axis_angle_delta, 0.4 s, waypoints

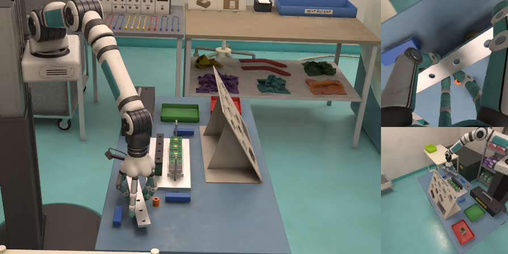R 331 -614 864, 0 0 -100, 100 5 0, 33, tips 0 -25 146, 100 -32 139, 12 21 145, -12 21 145, -99 -32 140. Base. Camera 204 -1991 1802, 18 87 -45, 98 -18 4

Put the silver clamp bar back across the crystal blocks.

position: 2.7 4.0 8.2; rotation: -0.04 0.00 -1.00 3.4; gripper: 1.8; thumb: 0.0 2.5 -1.5; index: -0.8 0.2 0.5; middle: -0.7 -2.1 -1.1; ring: 0.6 -2.0 -1.1; little: 0.0 0.0 0.0
base: 0.0 0.0 0.0
